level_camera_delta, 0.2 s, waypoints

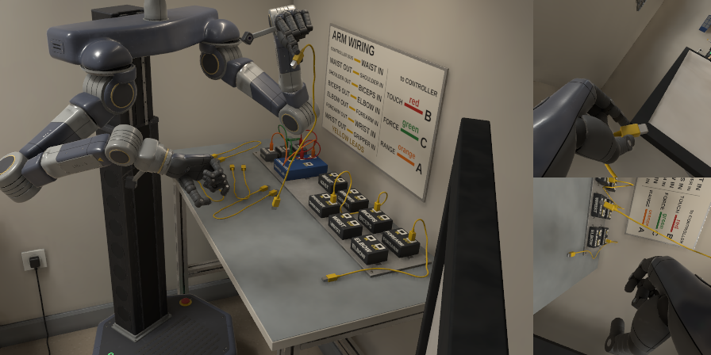R -85 585 1097, 68 53 -50, 59 0 80, 23, tips 16 20 106, 16 74 107, 7 43 74, -10 40 66, -22 39 60. L 74 275 1201, 31 52 -80, 23 77 59, 4, tips 14 -33 124, 16 -58 125, 7 -45 62, -10 -43 56, -22 -42 51. Base. Camera 1637, 1 43 90, 100 -3 0

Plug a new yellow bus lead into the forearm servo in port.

R499500500500500500501t500500500i500500500m500500499r500500500l500500500 L499500500500500500496t503482494i503517493m500501501r500500500l500500500 B501500499
